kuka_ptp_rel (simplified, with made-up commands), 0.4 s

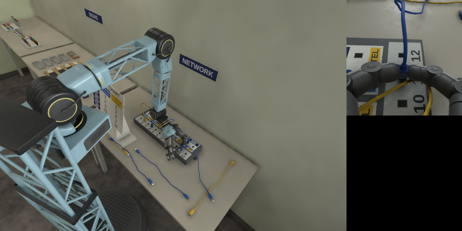R joints 19 77 3 105 92 -60 93, 469 -358 66, -31 -78 -55, -93 37 1, 8, tips 0 -18 157, 30 94 176, 0 13 159, -30 98 176. Torso joints 773. Base. Camera -250 -558 1050, 68 26 -69, 41 -91 6

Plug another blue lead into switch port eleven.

PTP_REL {A1 -0.02, A2 -0.36, A3 0.03, A4 0.35, A5 0.04, A6 -0.02, A7 0.01}
GRIP(0.0)
SET_thumb({thumb_x 0.0, thumb_y -11.5, thumb_z 6.6})
SET_index({index_x 0.0, index_y 16.8, index_z -10.2})
SET_middle({middle_x 0.0, middle_y 19.2, middle_z 11.8})
SET_ring({ring_x 0.0, ring_y 14.9, ring_z -9.2})
